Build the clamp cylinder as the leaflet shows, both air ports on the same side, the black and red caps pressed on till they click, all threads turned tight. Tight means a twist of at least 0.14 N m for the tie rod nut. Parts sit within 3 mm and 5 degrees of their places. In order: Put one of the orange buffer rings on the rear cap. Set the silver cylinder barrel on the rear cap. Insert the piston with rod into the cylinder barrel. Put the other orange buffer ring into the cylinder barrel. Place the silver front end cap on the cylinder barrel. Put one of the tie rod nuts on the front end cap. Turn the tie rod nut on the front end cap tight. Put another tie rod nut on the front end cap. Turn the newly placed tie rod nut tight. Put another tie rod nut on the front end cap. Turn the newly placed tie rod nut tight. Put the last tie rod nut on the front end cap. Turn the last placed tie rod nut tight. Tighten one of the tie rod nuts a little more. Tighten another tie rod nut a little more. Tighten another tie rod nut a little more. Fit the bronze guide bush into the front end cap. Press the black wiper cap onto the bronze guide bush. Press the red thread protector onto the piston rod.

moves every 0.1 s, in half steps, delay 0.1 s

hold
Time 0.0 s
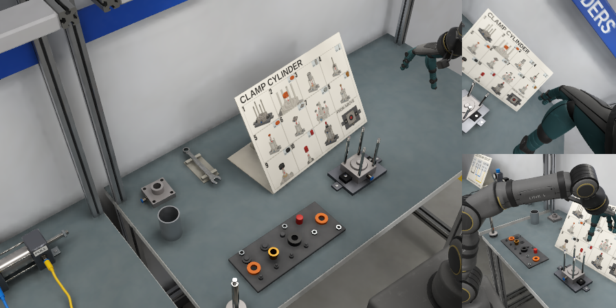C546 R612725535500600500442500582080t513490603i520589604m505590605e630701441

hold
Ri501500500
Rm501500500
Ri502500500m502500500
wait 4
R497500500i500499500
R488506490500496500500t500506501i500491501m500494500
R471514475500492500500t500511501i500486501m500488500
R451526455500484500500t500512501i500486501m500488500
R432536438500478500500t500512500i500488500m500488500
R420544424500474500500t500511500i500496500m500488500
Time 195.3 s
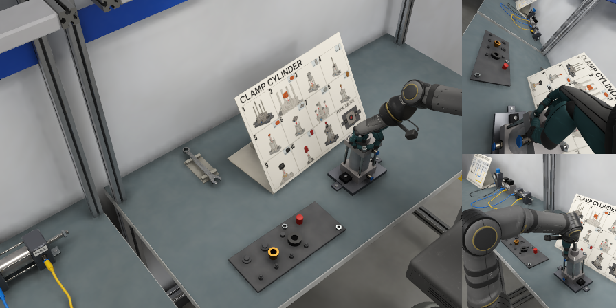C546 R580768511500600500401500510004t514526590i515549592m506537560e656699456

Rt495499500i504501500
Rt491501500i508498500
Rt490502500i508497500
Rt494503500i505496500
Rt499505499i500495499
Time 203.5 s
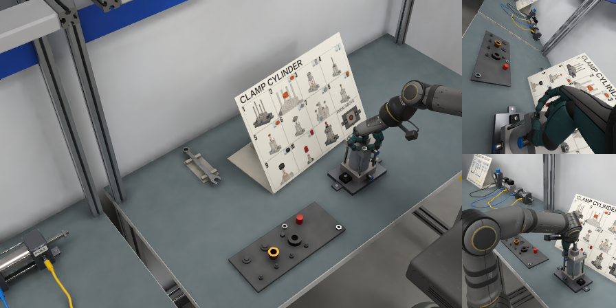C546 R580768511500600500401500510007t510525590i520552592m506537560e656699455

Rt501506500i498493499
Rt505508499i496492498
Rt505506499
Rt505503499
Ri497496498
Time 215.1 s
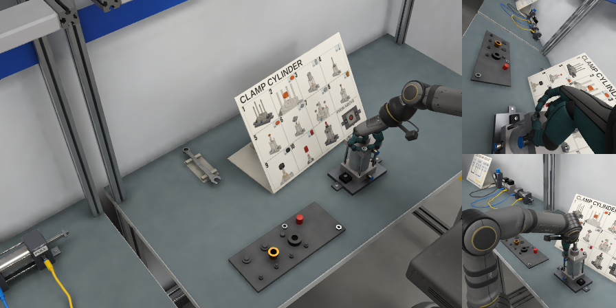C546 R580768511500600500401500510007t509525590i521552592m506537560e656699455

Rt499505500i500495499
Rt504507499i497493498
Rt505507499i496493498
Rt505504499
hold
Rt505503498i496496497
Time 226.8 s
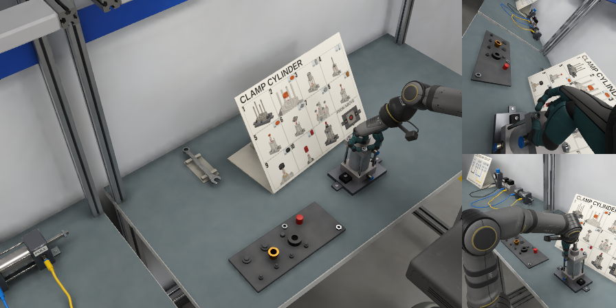C546 R580768511500600500401500510007t510525590i521552592m506537560e656699456

Rt502506499i498493498
Rt504507499i496493498
Rt505505499
hold
Rt505503499i497496497
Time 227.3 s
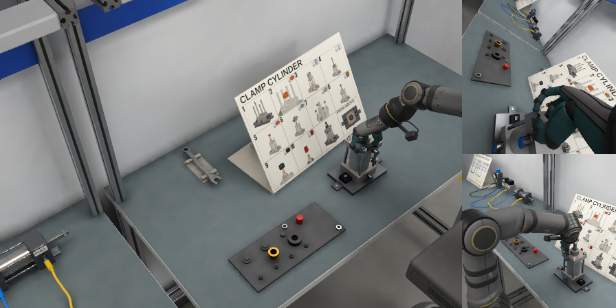C546 R580768511500600500401500510000t507530590i522547592m506537560e656699456

Rt505503498
Rt505503498i496496497
Rt506503498i496496497
Rt506504498
Ri498495497
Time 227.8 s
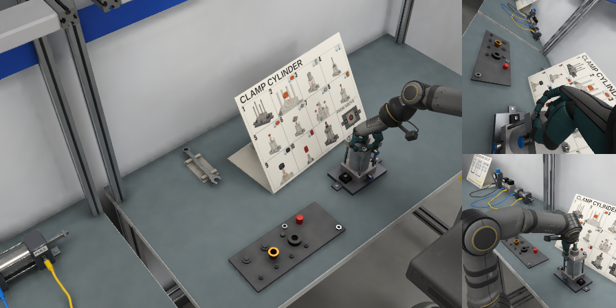C546 R580768511500600500401500510002t511528590i518548593m506537560e656699456

Rt504505498
Rt502499500i499501499
Rt502498500i499504500
Rt501497500i499505500
Rt499498500i501503500
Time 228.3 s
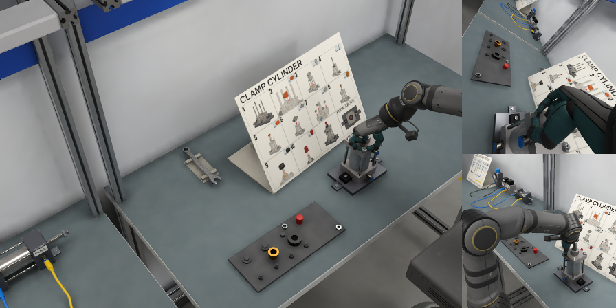C546 R580768511500600500401500510004t515526590i515550592m506537560e656699456

Rt494499500i505501500
Rt491501500i509498500
Rt491502500i508497500
Rt495503500i504495499
Rt500505499i499494498
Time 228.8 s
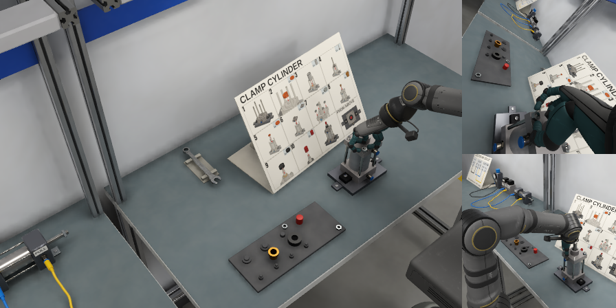C546 R580768511500600500401500510006t508525590i523551592m506537560e656699456

Rt504507499i496492498
Rt505506499
Ri497495498
Rt505504499
Rt505503498i497495497
Ri496496497
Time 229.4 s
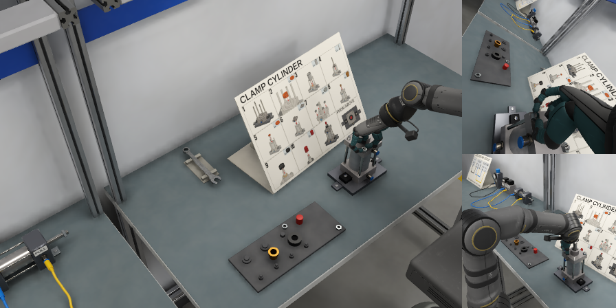C546 R580768511500600500401500510000t508530590i522547593m506537560e656699456

Rt506503498
Ri496496497
Rt506503498
Ri498495497
Rt503499500i499499499
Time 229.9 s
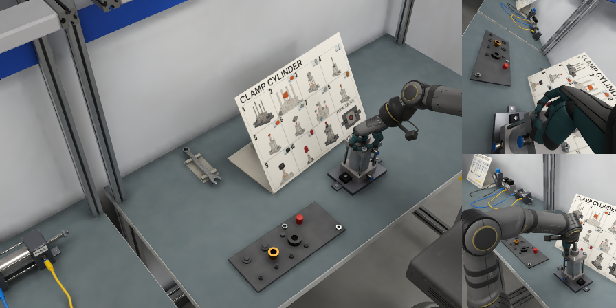C546 R580768511500600500401500510002t511528590i518548593m506537560e656699456

Rt502498499i500502499
Rt501497500i501504500
Rt500498500i502503500
Rt497499500i504501500
Rt494500500i505499500
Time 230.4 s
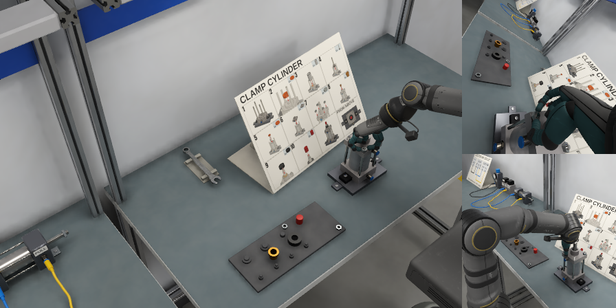C546 R580768511500600500401500510007t512525590i519552592m506537560e656699456

Rt493501500i505497500
Rt495502500
Rt500504500i500495499
Rt504507499i497494498
Rt505507499i495493498
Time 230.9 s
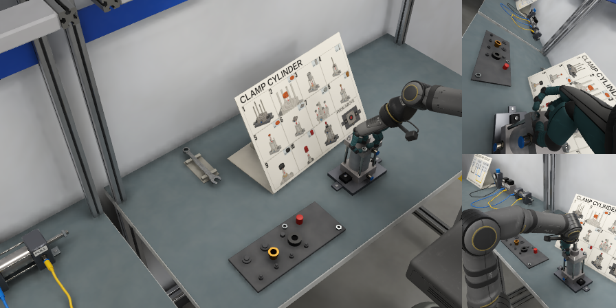C546 R580768511500600500401500510002t506527590i524548592m506537560e656699456

Rt504505499
Rt504503499
hold
Ri498495497
hold
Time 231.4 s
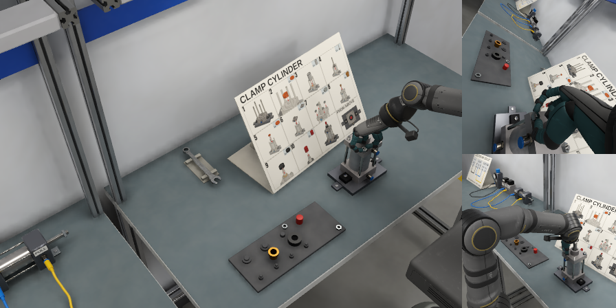C546 R580768511500600500401500510001t509529590i521547593m506537560e656699456

Rt503504498
hold
Rt504504498
hold
Rt500499500i500501499
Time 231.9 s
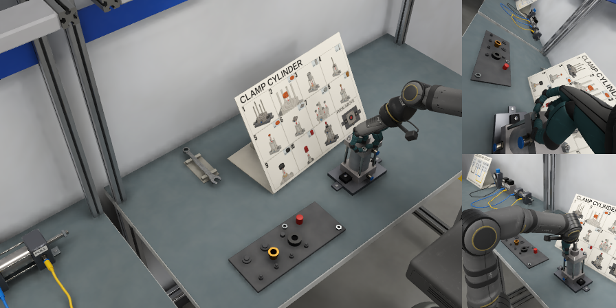C546 R580768511500600500401500510001t509528590i521547593m506537560e656699456

Rt498498499i502503499
Rt497497499i502504499
Rt497498500i502502500
Rt497499500i502500500
Ri502499500
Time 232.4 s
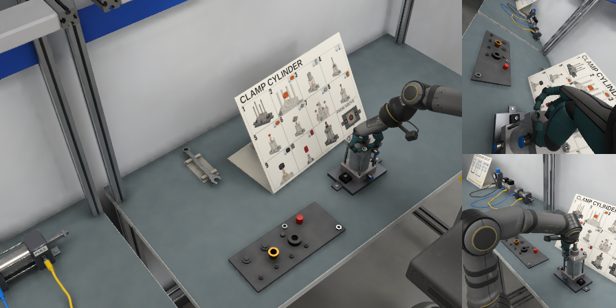C546 R580768511500600500401500510005t507526590i523551592m506537560e656699456

Rt498501500
Rt500502500i499497500
Rt503505500i497495499
Rt505507499i496493498
Rt505505499i496494498
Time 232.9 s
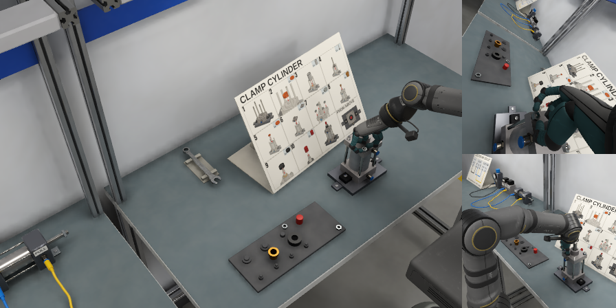C546 R580768511500600500401500510001t507529590i523547592m506537560e656699456

hold
hold
Rt504504499
hold
hold
hold
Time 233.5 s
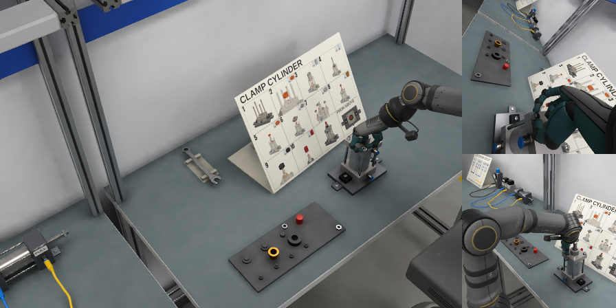C546 R580768511500600500401500510000t508529590i521547592m506537560e656699456

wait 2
Rt502504498
Rt500502499i500498498
Rt498498499i502502499
Rt497497500i503503500
Rt500497500i501504500
Rt504497500i497504500
Rt507497500i493504500
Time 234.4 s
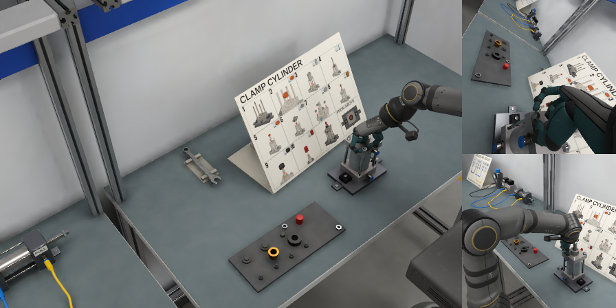C546 R580768511500600500401500510003t506527590i524549592m506537560e656699456

Rt508498500i493502500
Rt499500500i501500500
Rt501499501i498502500m500499502
Rt501499501i498502500
Rt503501501i496498500
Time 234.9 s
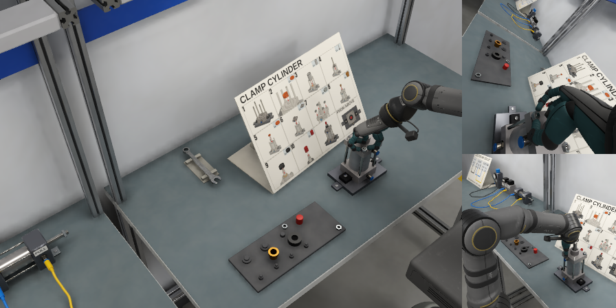C546 R580768511500600500401500510007t512525590i519553592m506537560e656699456

Rt502505500i498495500
hold
Rt500500499i500495500
Ri500498499
Rt501502498i501497497m500500499
Rt501504498i501497497m500500497
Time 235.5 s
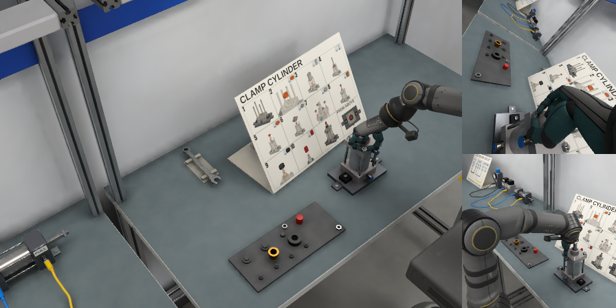C546 R580768511500600500401500510005t514525591i515550592m506536562e656699456

Rt501503499i501497499
Ri500498500m500500497
Rm500500498
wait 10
Rm500500501
Rt500498500i500504500m500500502
Rt500497500i501505500m500500503
Rt497498500i504504500
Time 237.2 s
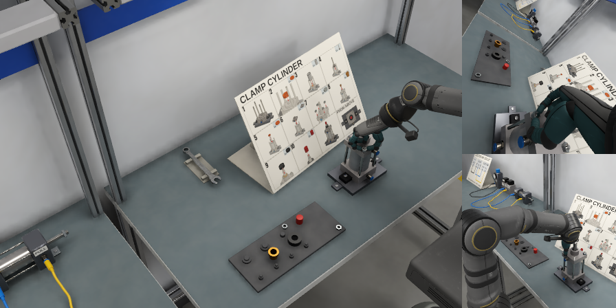C546 R580768511500600500401500510005t514525590i515551592m506536559e656699456

Rt493500500i507500500m500500502
Rt490501500i508497500m500500502
Rt492502500i506496500
Rt497503500i502495500
Rt502506499i498494499m500501501
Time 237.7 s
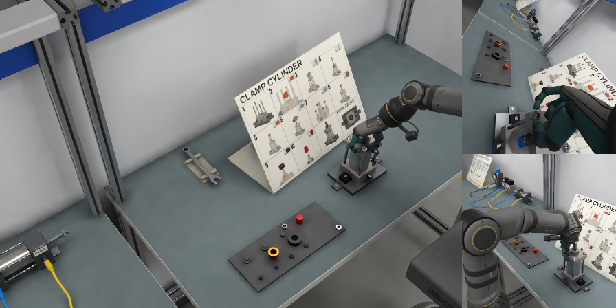C546 R580768511500600500401500510005t505526590i524551592m506536562e656699456

Rt505508499i496493498
Rt505505499
Ri497496498m500500501
Rt504503499i497497498
Rt505502499i497497498
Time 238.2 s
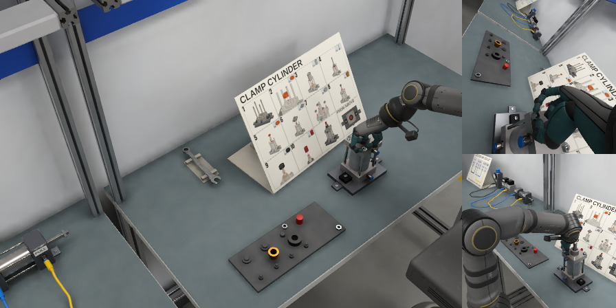C546 R580768511500600500401500510000t508530590i522547592m506537563e656699456

Rt506502498i497497498
Rt506503498i496497498
Rt506503498i496497498
Rt506504498
hold
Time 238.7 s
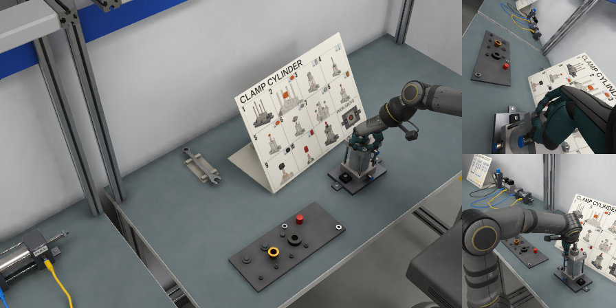C546 R580768511500600500401500510002t512528590i516548592m506537563e656699456

Rt503499500i499501500
Rt502498500i499504500
Rt502496500i499505500
Rt499497500i501504500
Rt494499500i505502500
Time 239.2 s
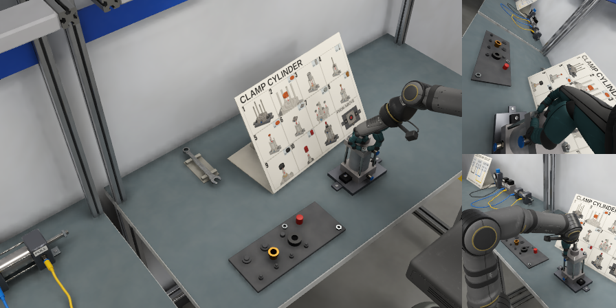C546 R580768511500600500401500510007t515524590i515553592m506537564e656699456

R500500503t491501500i509499500m500500501
Rt490503500i509497500
Rt494503500i505495500
Rt500505500i500494499
Rt504507499i496492498
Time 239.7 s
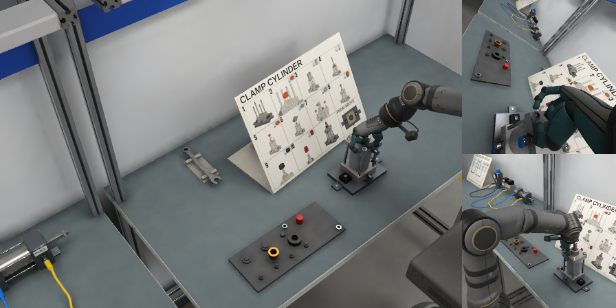C546 R580768511500600500401500510004t505526590i525550592m506537564e656699456

Rt505507499i496493498
Rt504504499i497496498
Rt504503499i497497498
Ri496497498
Rt505502498
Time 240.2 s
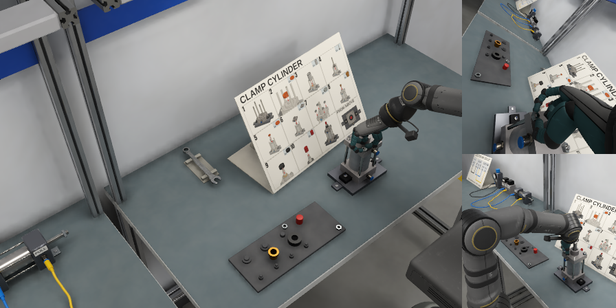C546 R580768511500600500401500510000t508530590i522547592m506537564e656699456

Rt506502498i496497498
Rt506503498
Rt506504498i497496498
hold
Rt504504498i499496498
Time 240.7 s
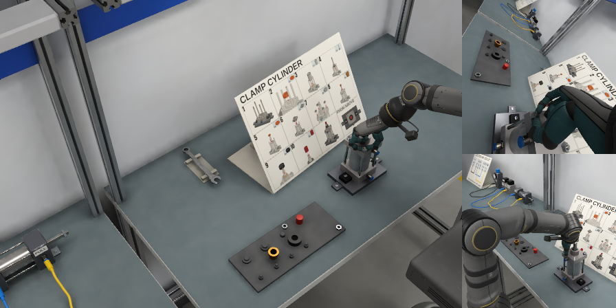C546 R580768511500600500401500510002t513528590i516548592m506537564e656699456

Rt502498500i499503500
Rt502496500i499506500
Rt500497500
Rt496498500i504503500
Rt492500500i508499500
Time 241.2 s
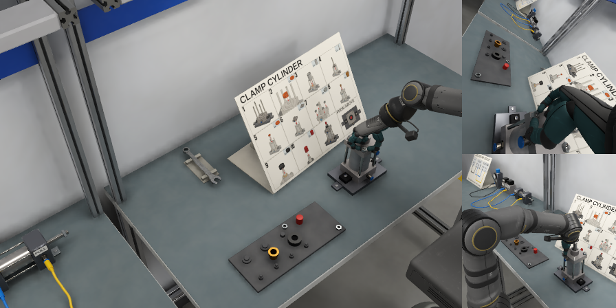C546 R580768511500600500401500510008t515524590i515554592m506537564e656699456

Rt490502500i510497499
Rt492503500i506496499
Rt497504500i502495499
Rt502506499i497493499
Rt505507498i496493498
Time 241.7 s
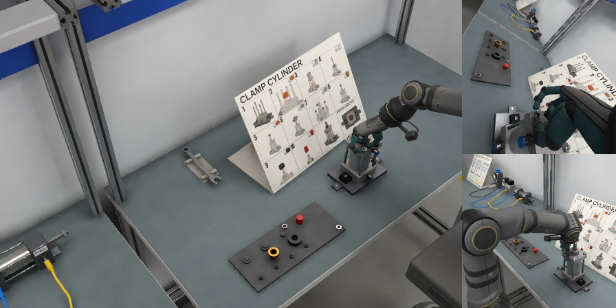C546 R580768511500600500401500510003t505527590i524549592m506537564e656699456

Rt505505499
Ri497496498
Rt504502499
Rt505502499i496497498
Rt506502499i496497498
Rt507502498i496497498
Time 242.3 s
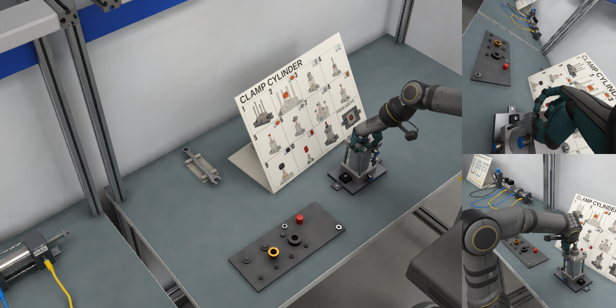C546 R580768511500600500401500510000t508530590i521547592m506537564e656699456

Ri496496498
Rt506504498
hold
Rt502498500i499502500
Rt502497500i500505500
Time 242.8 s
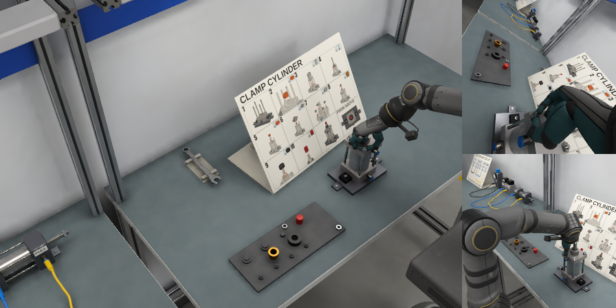C546 R580768511500600500401500510002t514528590i515549592m506537564e656699456

Rt501496500i499505500
Rt498498500i502504500
Rt493499500i506501500
Rt490501500i509498500
Rt490502500i508496500
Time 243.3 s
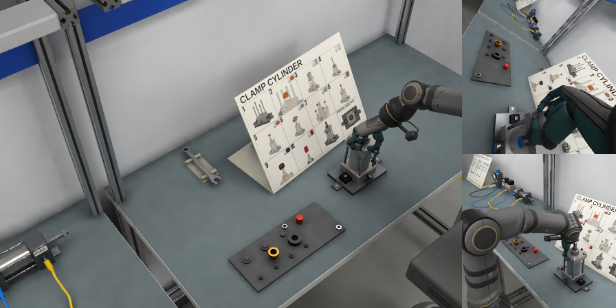C546 R580769511500600500401500510008t513524590i517554592m506537564e656699456

Rt495503500i504495499
Rt500506500i499494499
Rt504507499i496493498
Rt506506499i496494498
hold
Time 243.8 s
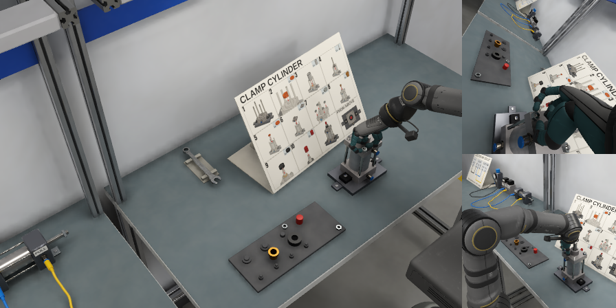C546 R580768511500600500401500510000t506530590i523547592m506537564e656699456

Rt504502499i497496498
Rt505502499i497497498
Ri496497498
Rt506502498i496497498
Rt507502498
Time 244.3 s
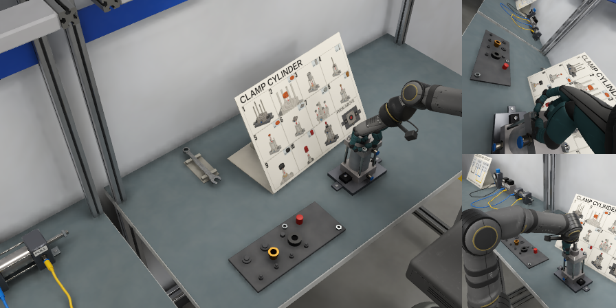C546 R580768511500600500401500510000t508530590i520548592m506537564e656699456

Rt507502498i497497498
hold
Rt504498500i499501500
R500500497t503497500i499504500
Rt503496500i499506500
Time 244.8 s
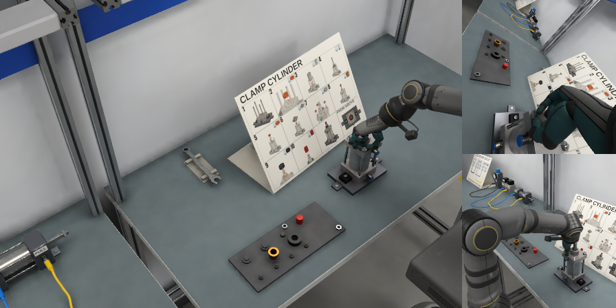C546 R580769512500600500401500510002t513528590i515548592m506537564e656699456

Rt500497500i500505500
Rt495499500i504502500
Rt491501500i508499500
Rt490502500i510496500
Rt493503500i506496500
